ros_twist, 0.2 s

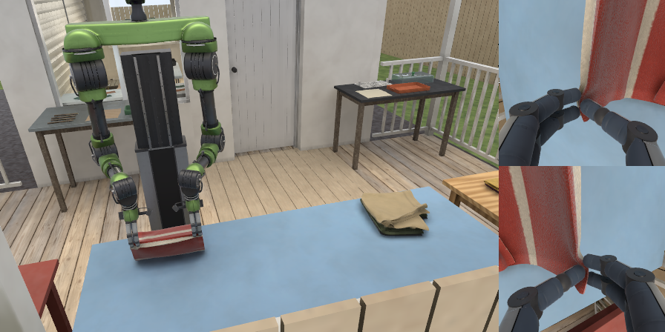R 379 -141 945, 48 0 -88, 88 1 48, 0, tips 0 -5 141, 12 10 146, -12 10 145. L 382 108 944, 48 0 -88, -88 0 -48, 0, tips 0 7 142, 12 -10 146, -12 -9 145. Base. Camera 1605 75 1857, -87 19 -45, 23 97 -4

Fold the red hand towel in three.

right_twist: {linear: {x: 0.010, y: 0.001, z: -0.004}, angular: {x: 0.00, y: 0.00, z: 0.00}}
right_gripper: {position: 0.000}
right_thumb: {thumb_x: 0.000, thumb_y: 0.000, thumb_z: 0.000}
right_index: {index_x: 0.000, index_y: 0.000, index_z: 0.000}
right_middle: {middle_x: 0.000, middle_y: 0.000, middle_z: 0.000}
left_twist: {linear: {x: 0.011, y: -0.001, z: -0.004}, angular: {x: 0.00, y: 0.00, z: 0.00}}
left_gripper: {position: 0.000}
left_thumb: {thumb_x: 0.000, thumb_y: 0.000, thumb_z: 0.000}
left_index: {index_x: 0.000, index_y: 0.000, index_z: 0.000}
left_middle: {middle_x: 0.000, middle_y: 0.000, middle_z: 0.000}
cmd_vel: {linear: {x: -0.078, y: 0.000}, angular: {z: 0.00}}
